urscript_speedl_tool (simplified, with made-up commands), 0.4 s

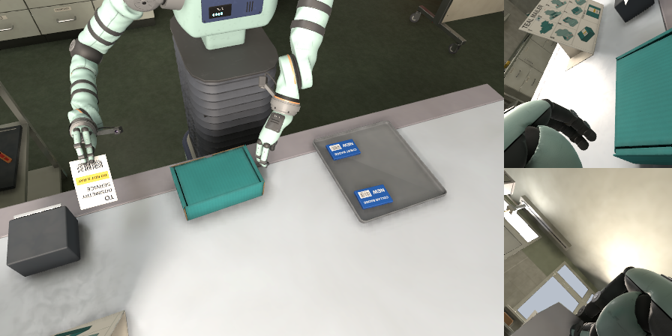R -346 609 462, 35 20 -92, 7 -98 -19, 0, tips 12 33 104, 17 40 105, 3 43 105. L 60 624 501, 5 100 -2, 46 -1 89, 36, tips 13 -15 104, 18 -64 105, 4 -64 105. Base. Camera 1541, 3 81 59, 100 -3 0

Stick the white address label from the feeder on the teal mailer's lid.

right: speedl(in_tool([0.268, 0.010, 0.031, 0.02, 0.03, 0.00]), a=5)
right: rq_move(255)
right: set_thumb([0.000, 0.000, 0.000])
right: set_index([0.000, 0.000, 0.000])
right: set_middle([0.000, 0.000, 0.000])
left: speedl(in_tool([0.000, 0.000, 0.000, 0.00, 0.00, 0.00]), a=5)
left: rq_move(141)
left: set_thumb([0.000, 0.000, 0.000])
left: set_index([0.000, 0.000, 0.000])
left: set_middle([0.000, 0.000, 0.000])
set_base([0.000, 0.000, 0.000])
